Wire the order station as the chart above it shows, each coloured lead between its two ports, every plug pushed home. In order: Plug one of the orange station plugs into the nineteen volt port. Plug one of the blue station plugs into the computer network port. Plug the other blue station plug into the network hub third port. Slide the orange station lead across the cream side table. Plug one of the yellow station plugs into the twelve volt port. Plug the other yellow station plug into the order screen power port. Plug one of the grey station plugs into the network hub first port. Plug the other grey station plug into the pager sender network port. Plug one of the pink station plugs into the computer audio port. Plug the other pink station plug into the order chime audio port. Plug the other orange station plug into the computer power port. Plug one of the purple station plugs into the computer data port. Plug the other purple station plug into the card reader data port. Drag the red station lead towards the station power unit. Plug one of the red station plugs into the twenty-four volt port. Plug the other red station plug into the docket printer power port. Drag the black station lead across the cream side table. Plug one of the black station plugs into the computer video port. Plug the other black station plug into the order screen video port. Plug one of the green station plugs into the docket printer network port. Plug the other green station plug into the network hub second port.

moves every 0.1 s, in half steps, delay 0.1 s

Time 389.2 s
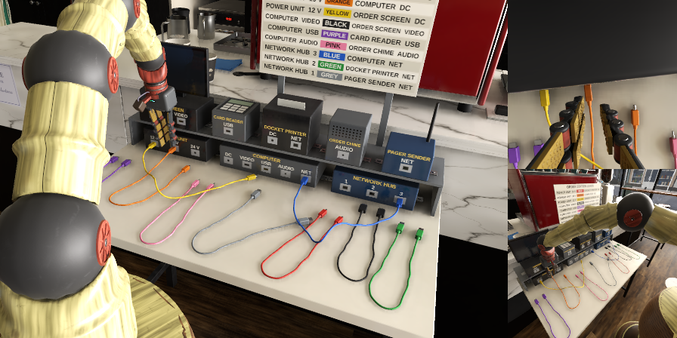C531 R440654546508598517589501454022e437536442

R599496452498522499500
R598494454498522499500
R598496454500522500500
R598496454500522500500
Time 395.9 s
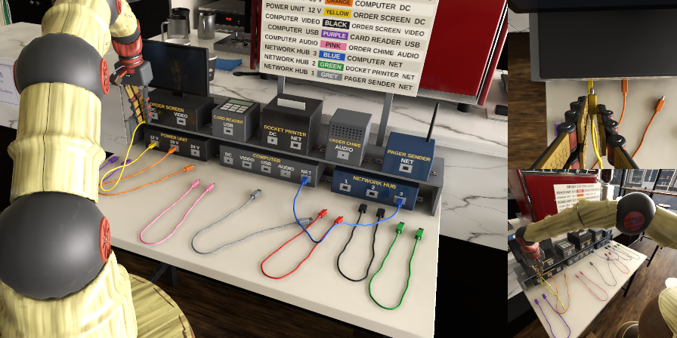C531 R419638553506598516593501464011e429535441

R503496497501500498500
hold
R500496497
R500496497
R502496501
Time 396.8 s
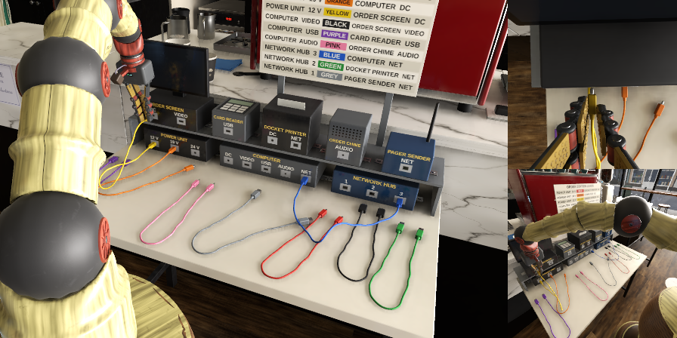C531 R420638555506598517593500464011e429537443

R505494509
R507494514
R507496516
R507496516
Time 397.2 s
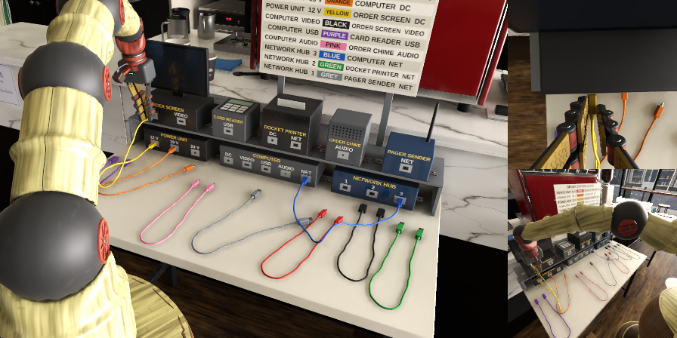C531 R421638557506599516593500464011e430540444

R507496514
hold
R504496508
R502496501
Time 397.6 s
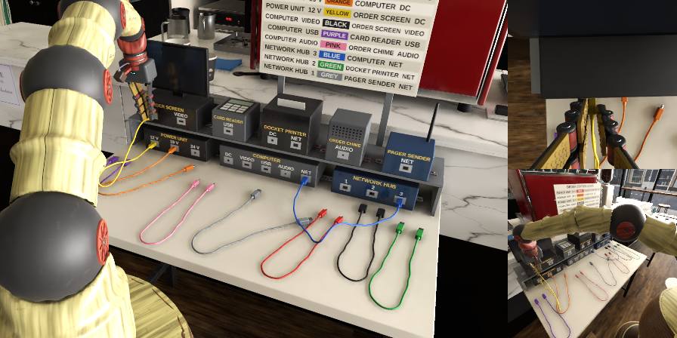C531 R421638558506599516593500464011e430542446

R500496497
R498496496
hold
hold
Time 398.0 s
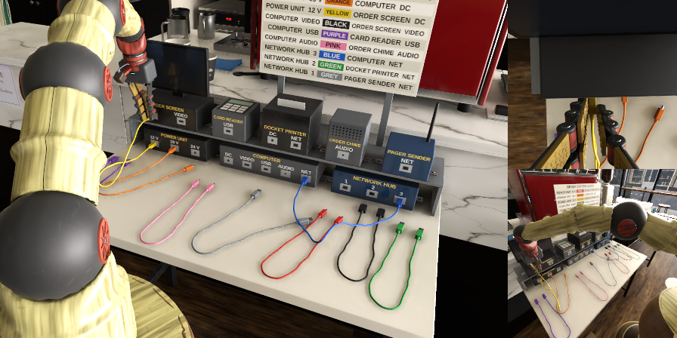C531 R421638558506598517593500464011e430540445

R501494496500500500511
hold
hold
hold
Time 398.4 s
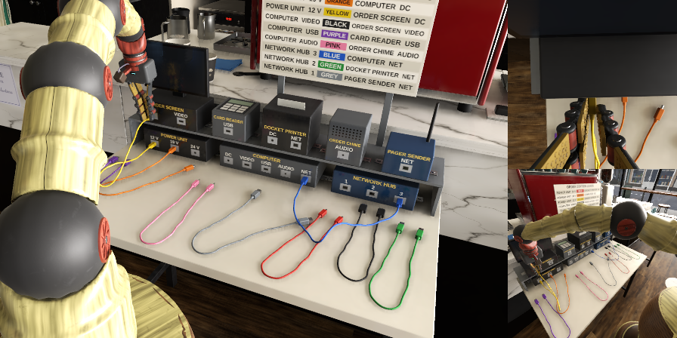C531 R421638558506598517593500464011e430540445

hold
hold
hold
hold
R501488493
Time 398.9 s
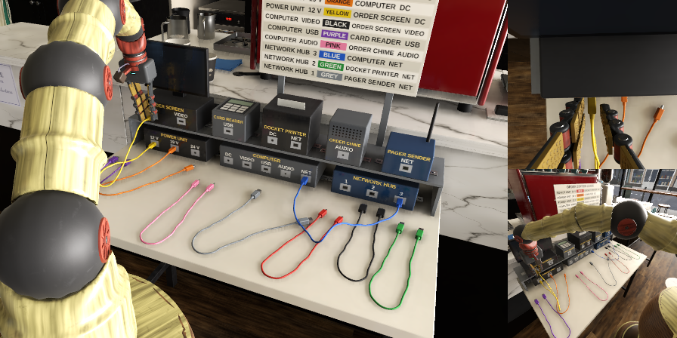C531 R421638558506598517593500464022e430540444

R503470484
R520458470
R546454450502504501500
R573466436500508500514
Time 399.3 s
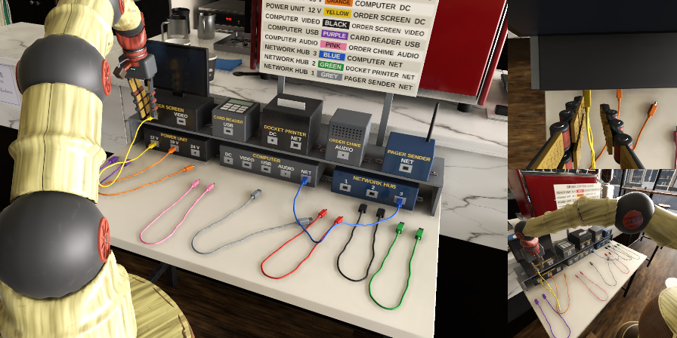C531 R423633554506598517593500464022e431535442

R589480431500512500500
R594494430498514499500
R594498433498516499500
R594496433498518499500
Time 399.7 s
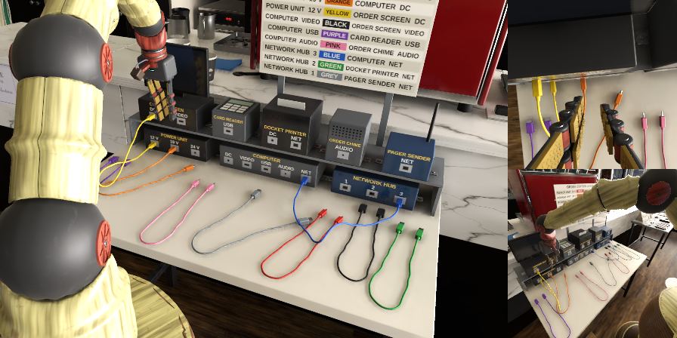C531 R441630540508598517590501456025e439521432

R596496431500518500500
R595494428500520500500
R594496430498520499500
R594496433498522499500
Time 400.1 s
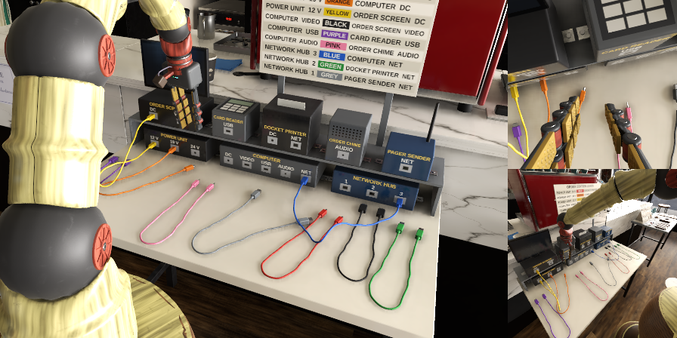C531 R461629527510598516583501444036e447512423

R594498433498522499500
R596496431498522499500
R594496430498522499500
R596494431498522499500
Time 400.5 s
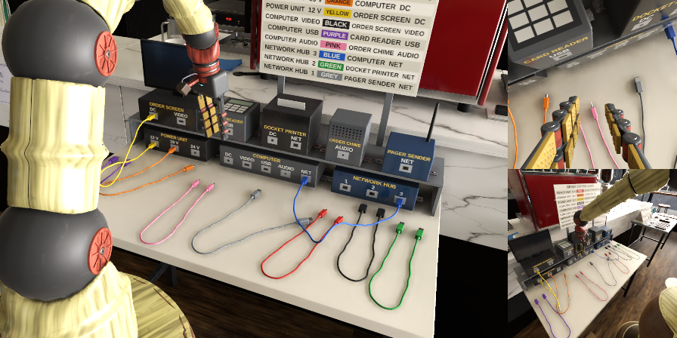C531 R480630513512598514574501433036e454507415

R596496431498524499500
R596496431498524499500
R594496433498522499500
R594496433500522500500
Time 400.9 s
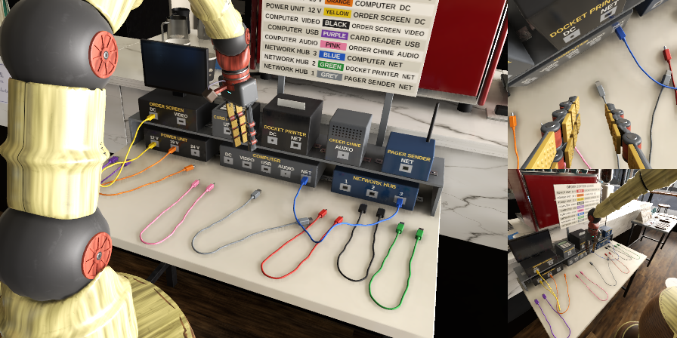C531 R500630500514598512562501421036e462504408

R594498430500522500500
R596496431498522499500
R596496431498520499500
R593502432498518499500
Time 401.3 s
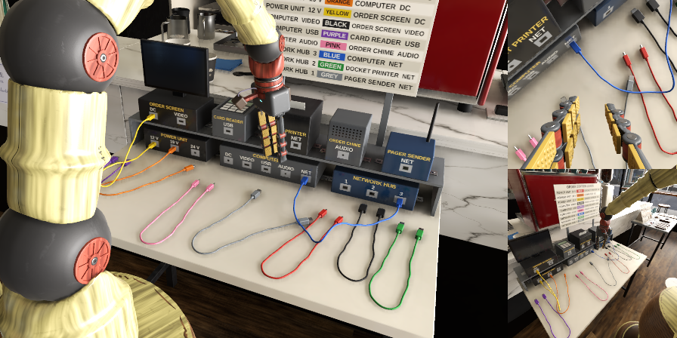C531 R517630488515598510551501414036e469502402

R590514435500518497500
R577538444500518497500
R557568459498516499500
R533590476498514499500
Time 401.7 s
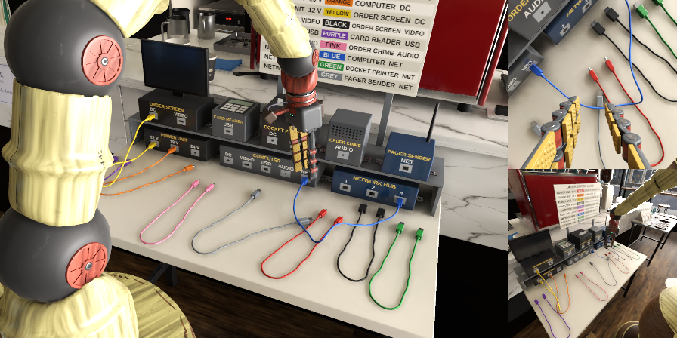C531 R536635474517598507538501407036e477503398

R513598490500512497500
R501582496501508498500
R495560496501504498500
R498530499501502498500
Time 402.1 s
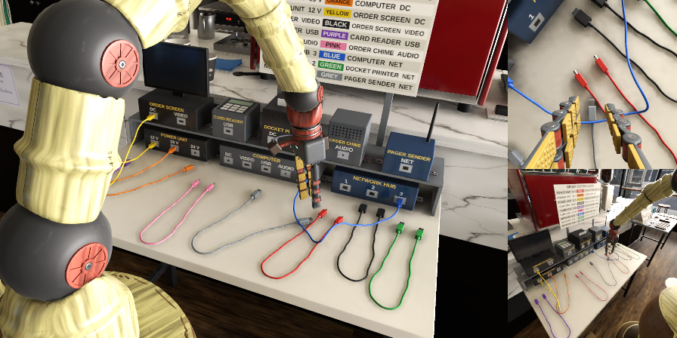C531 R539652472517598505531500405036e484511405

R497512497
hold
hold
R500496500
hold
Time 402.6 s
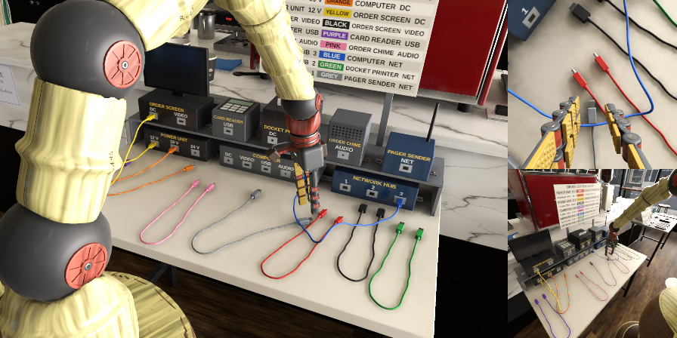C531 R539656472518598505530500405036e485514406

hold
hold
hold
R501514498500500500488
R501532498
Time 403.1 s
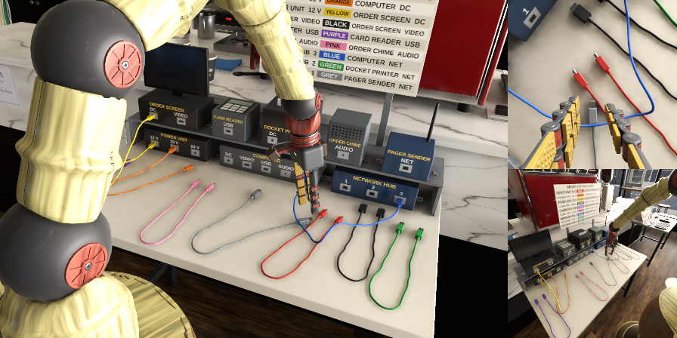C531 R539656472518598505530500405036e485514406

R500548497
R495544496
R482530490
R467512486
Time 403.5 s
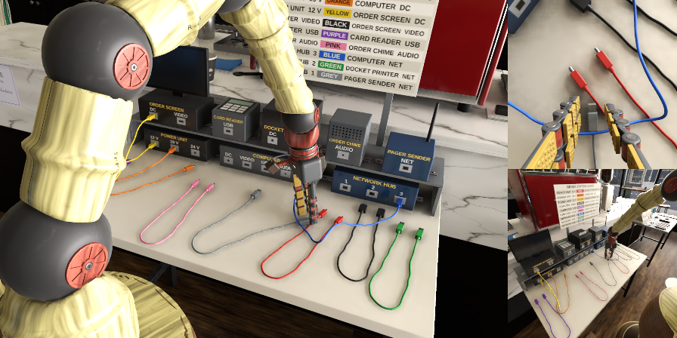C531 R539666472518598505530499405032e487519410

R466502485
R475500490
R487502494
hold
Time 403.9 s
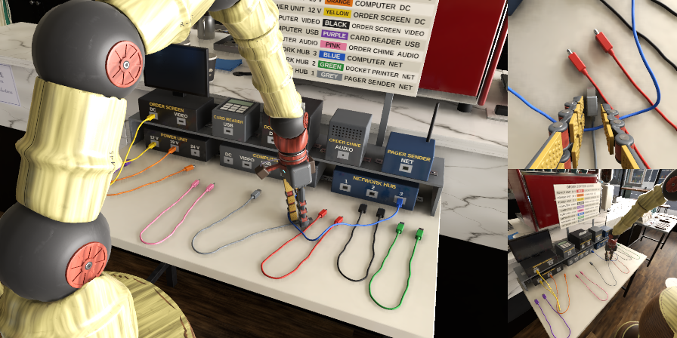C531 R533667470518598505530500405024e484518410

R500498497
R500498497500500500476
hold
hold
hold
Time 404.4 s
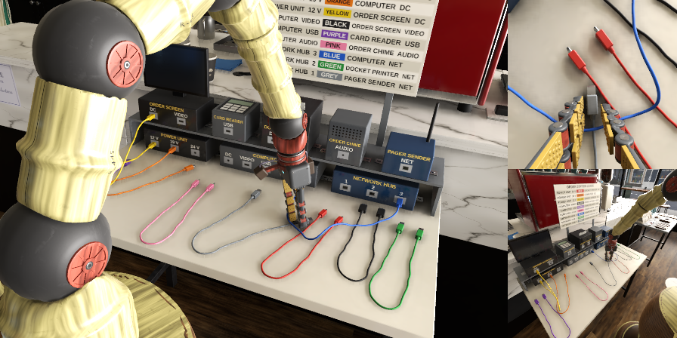C531 R533668470518598505530500405024e484518410

hold
hold
hold
hold
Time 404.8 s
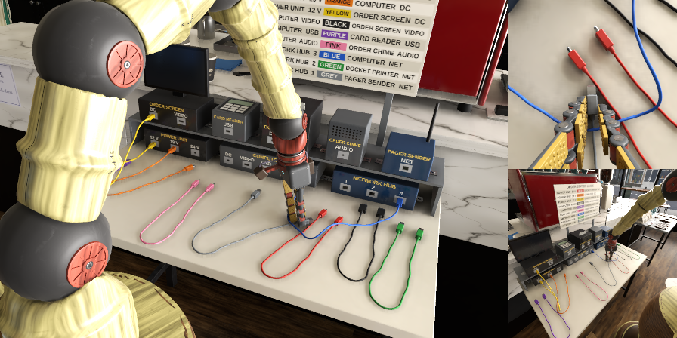C531 R533668470518598505530500405014e484518410

hold
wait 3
R499496494
hold
hold
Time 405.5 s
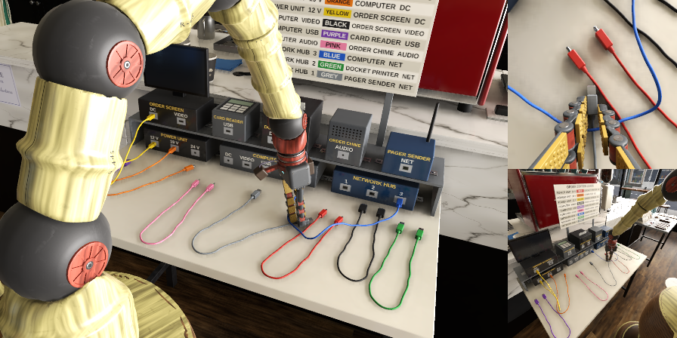C531 R533668470518598505530500405014e484518410

hold
R503480500
R507464501
R519454508502490501500
R531458513500480500500
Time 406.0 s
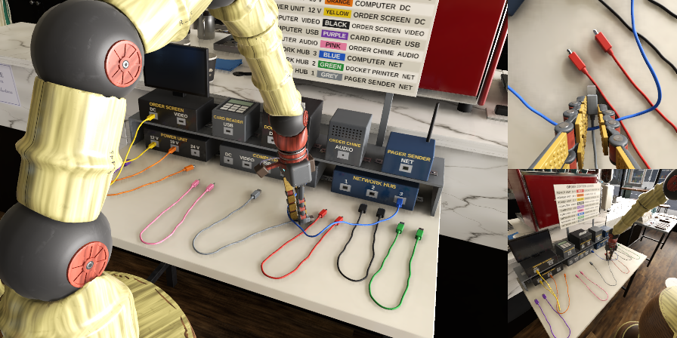C531 R533666470518598505530500405014e483516408

R542468519500472500500
R543480520500466500500
R543488520500464500500
R540492518501464498500
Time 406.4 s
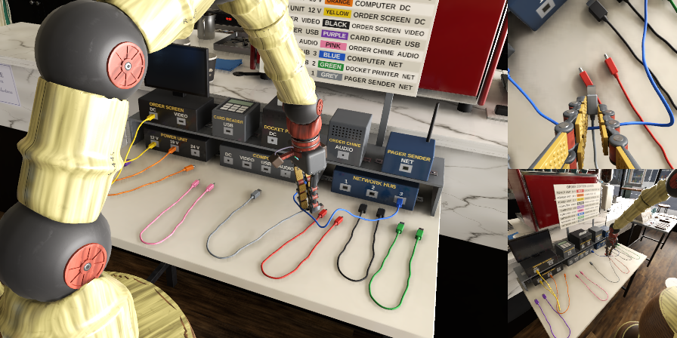C531 R541659474516598508547500412014e486515407

R537494518501464498500
R536496517501464498500
R536496517502464501500
R537498518502464501500
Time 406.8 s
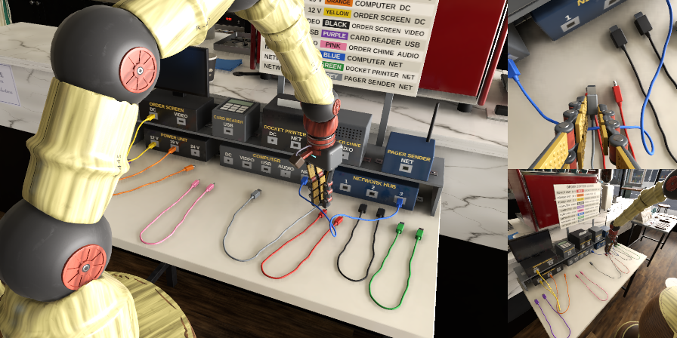C531 R549658478514598512568500427014e491518408

R537498521501464498500
R537502521501464498500
R538506526501464498500
R537510531501468498500
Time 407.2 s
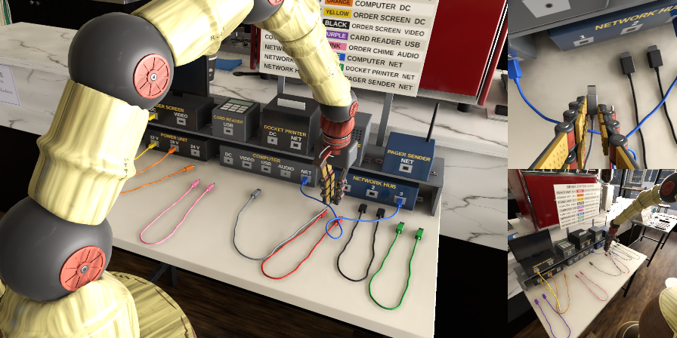C531 R555659482510598515583500444014e497523410

R529514537500476500500
R524514543500486500500
R517508540501492498500
R510502526
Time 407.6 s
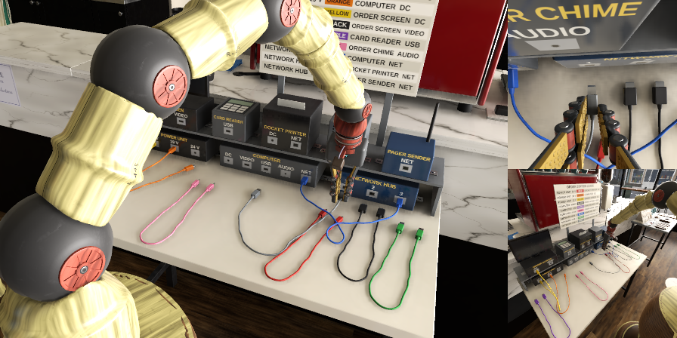C531 R563662491506598517593500462014e502531414

R505494512503500500500
hold
hold
hold
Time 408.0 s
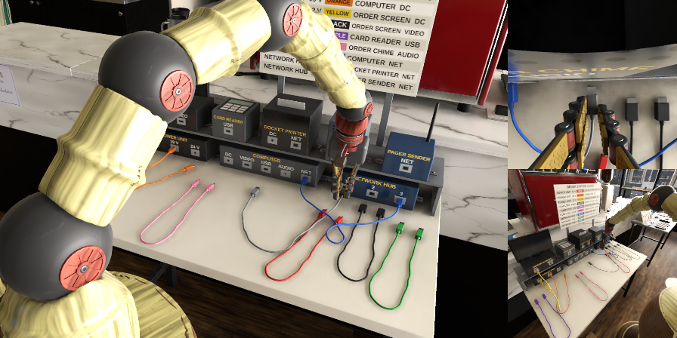C531 R564662495507598518593501463014e503534416

hold
R500496497
hold
R500496500
R502496504
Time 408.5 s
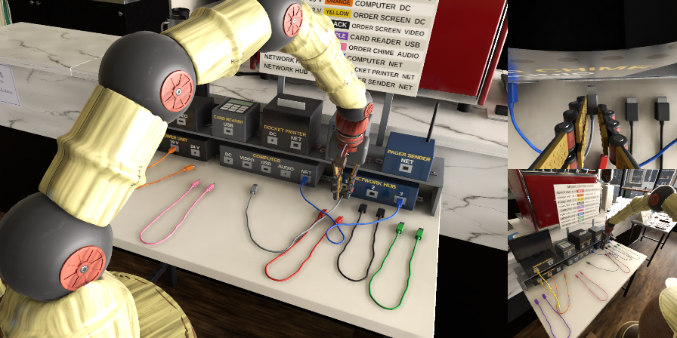C531 R564663495506598518593501463014e503534416

R504496508
R505496509
R507496511
R507496514
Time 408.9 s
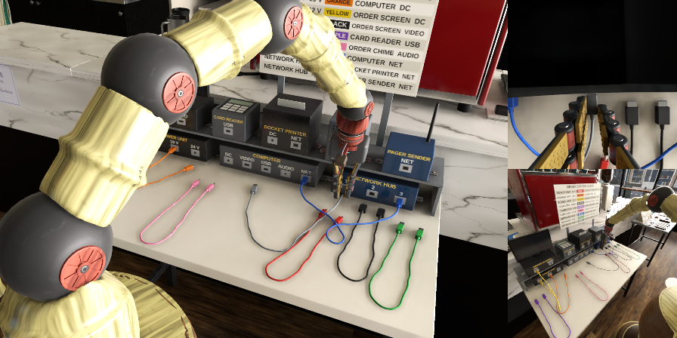C531 R565663496506598518593501463014e504535417

R507496516
R507496516
R507496516
hold
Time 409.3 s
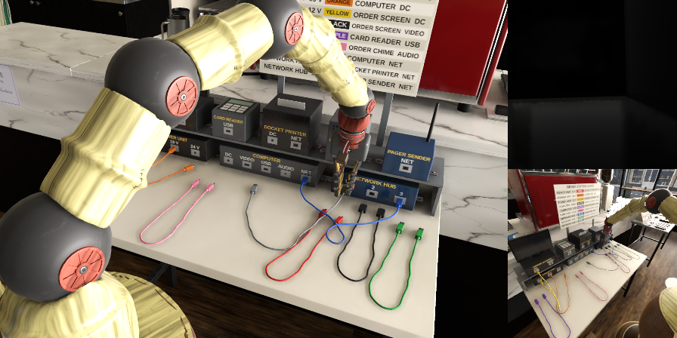C531 R566663498506598517593501463014e504537418

R507496514
hold
R503496505
R501496498
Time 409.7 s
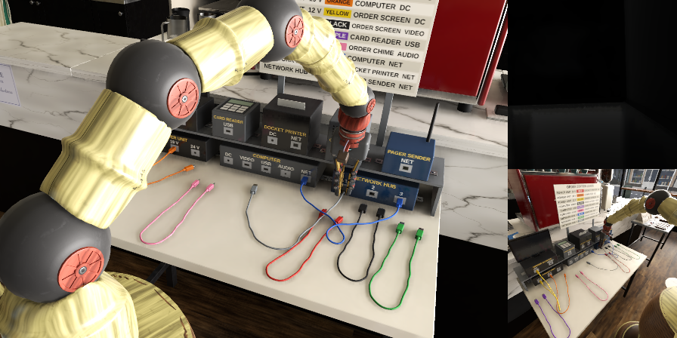C531 R566663499506598517593501463014e505538419

R499496494
hold
hold
R498496496500500500511
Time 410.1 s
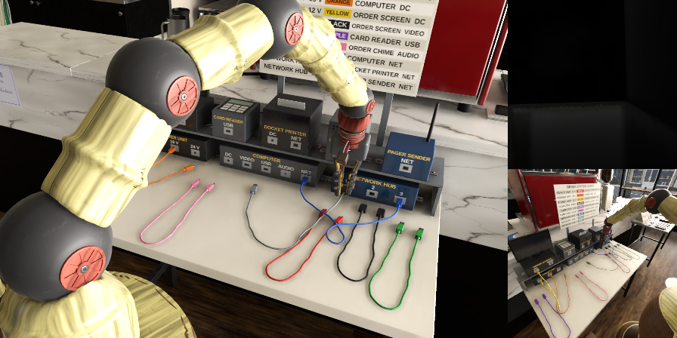C531 R566663499506598518593501463014e504537418

hold
hold
hold
hold
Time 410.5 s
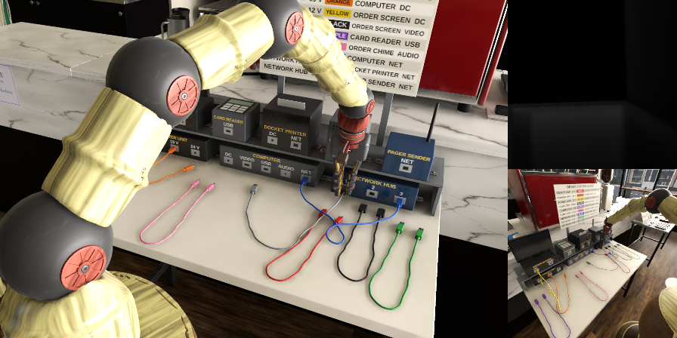C531 R566663499506598518593501463017e504537418

hold
R500494497
R497480495
R488464490
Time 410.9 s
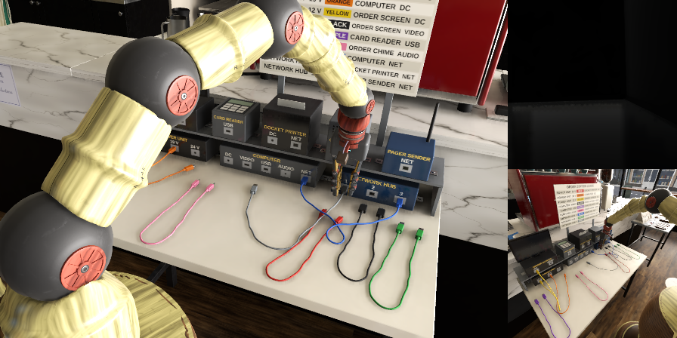C531 R566662499506598518593501463025e504537418

R462454489
R435456491500496500511
R410468499500494500500
R401482504500492500500
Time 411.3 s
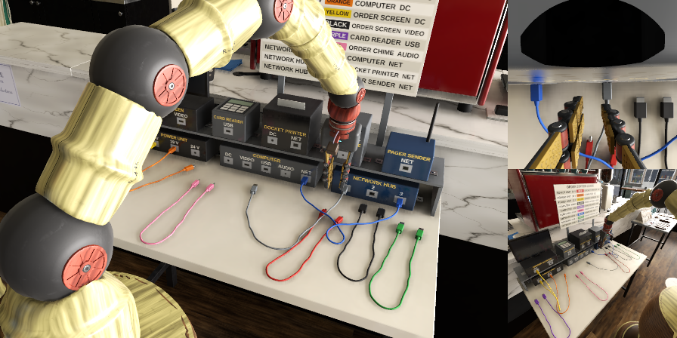C531 R559655498506598518593501464025e499529416

R394496506499492502500
R396496507499492502500
R395498504499490502500
R394496506500490500500
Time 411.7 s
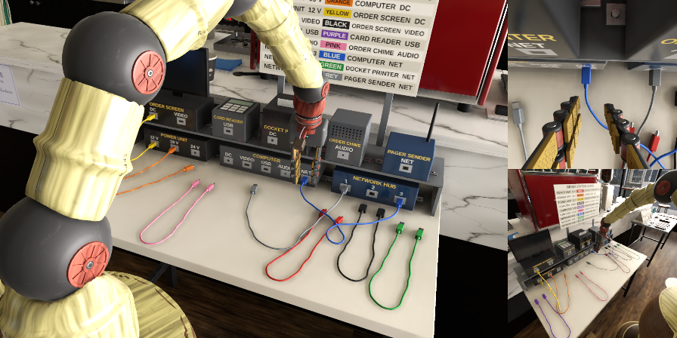C531 R535654499506598518595500470036e488521416

R392496505500490500500
R394496506500490503500
R405500505500492503500
R418506505500494503500
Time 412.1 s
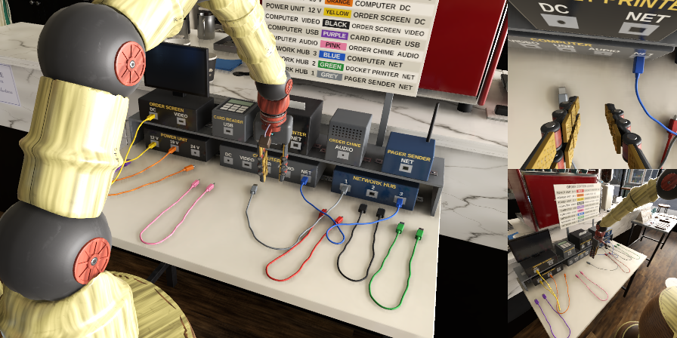C531 R516653501505598518597500476036e477517416

R442510501
R466510500
R487508497
hold
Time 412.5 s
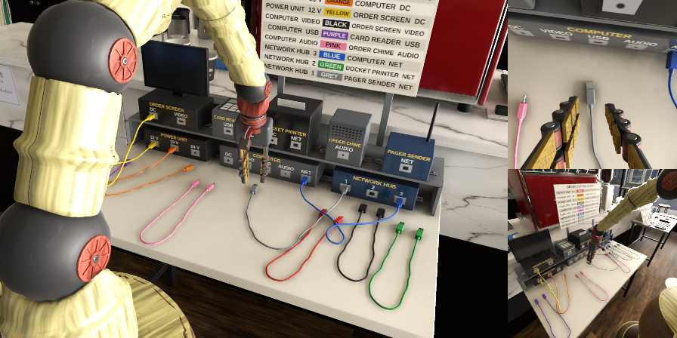C531 R503656502504598518598500478036e472516417

hold
hold
R499510502500498500485
R499526504
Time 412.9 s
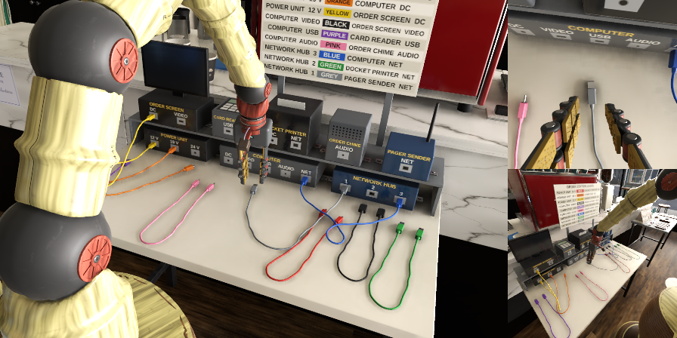C531 R503657502503598518598501478036e472516417

R501542506
R502544504
R500536500
R500520497
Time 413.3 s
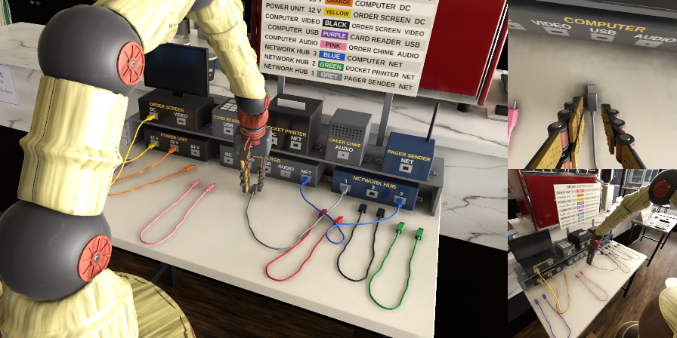C531 R503666503503598518598501479021e473521421

R500506497
hold
hold
R501496498500500500479
hold
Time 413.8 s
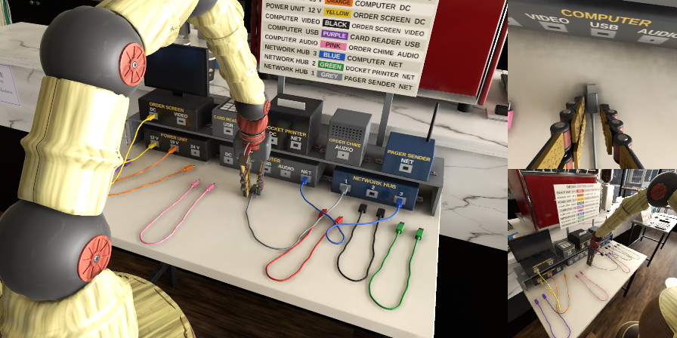C531 R503668503503598518598501479021e474523422

hold
hold
hold
hold
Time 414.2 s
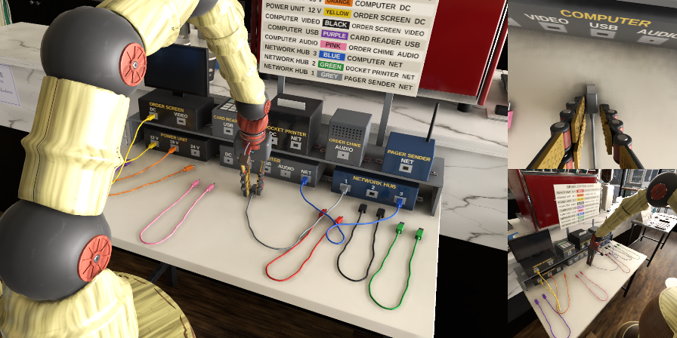C531 R503668503503598518598501479019e474523422

hold
hold
hold
hold
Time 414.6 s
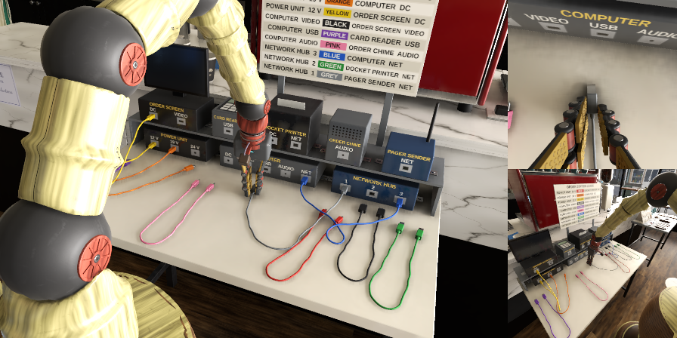C531 R503668503503598518598501479014e474523422

R502478494
R505458491
R509428486500502500500
R511410478
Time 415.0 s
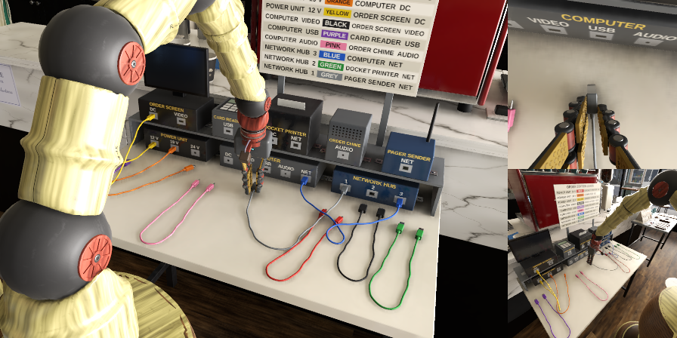C531 R504664503503598519598501479014e473521420

R518394476500504500500
R523394469
R539404459500504500500
R556420448499504502500
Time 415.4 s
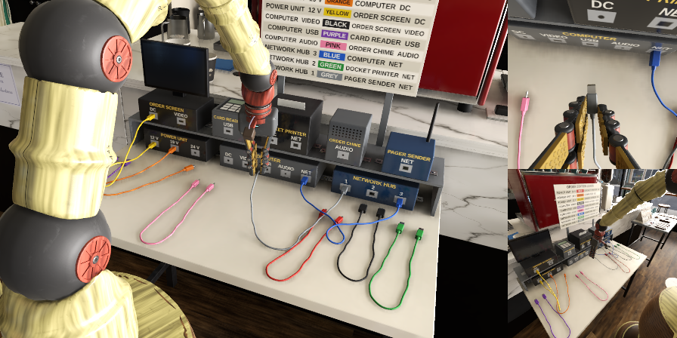C531 R507645498504598519597500477014e471509411

R573446436499506502500
R581466430
R585480425498506499500
R587484426498506499500
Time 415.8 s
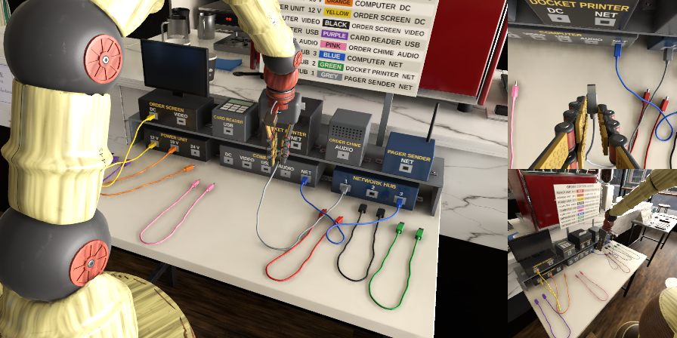C531 R520633487504598519597501474014e475503400

R588486428498506499500
R590488432498506499500
R597490443498506499500
R604492456498506499500
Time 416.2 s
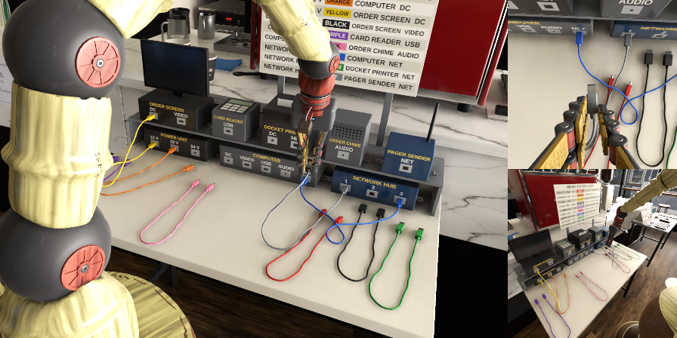C531 R538631473504598519596501470014e481501393

R610496474
R611498491500504497500
R611502501500506497500
R611500506501506498500
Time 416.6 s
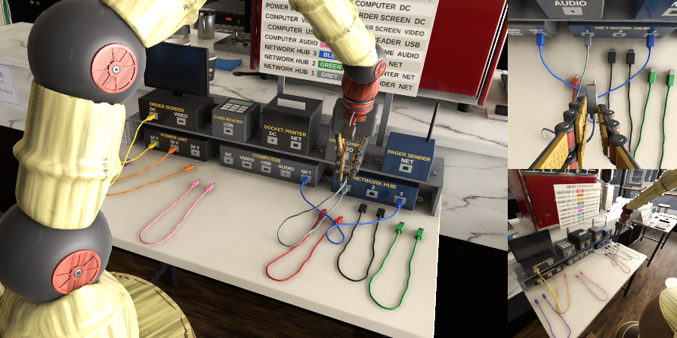C531 R560630467505598518595501468014e492506393

R612502509501506498500
R610504511
R598512516
R582518523501502498500
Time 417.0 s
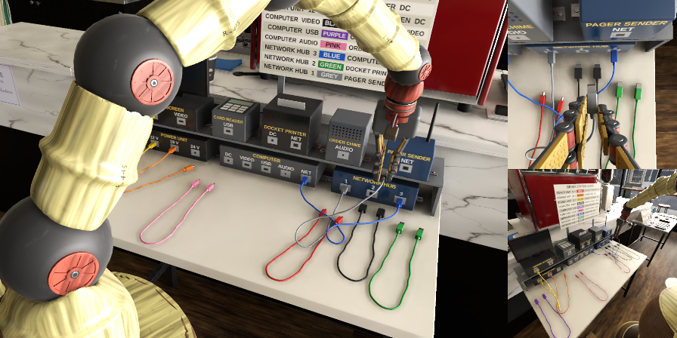C531 R583632469505598517593501464014e506516397

R556522536
R534524546
R516514544503502497500
R507504532
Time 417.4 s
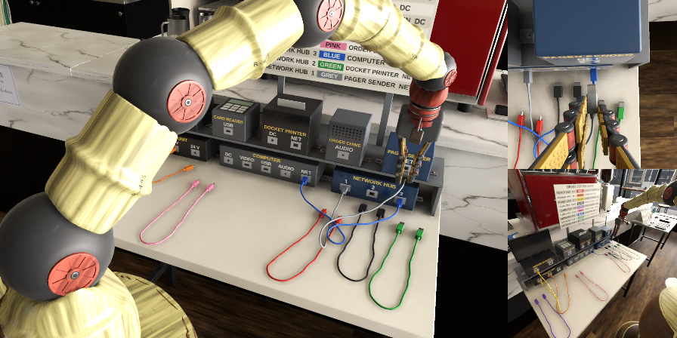C531 R596637476505598517593502463014e515529403

R503494515
R500496503
hold
hold
